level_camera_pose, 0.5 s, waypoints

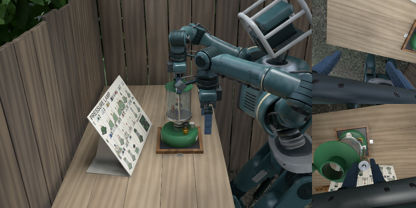R 70 582 1285, 0 100 0, 7 0 -100, 29. L 138 550 956, 0 100 0, 4 0 100, 110. Base. Camera 881, -2 45 89, 100 4 0
R517645571500600500507500400029 L534637489500600500504500600110 B500500500

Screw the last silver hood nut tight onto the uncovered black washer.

R517645571500600501554501416021
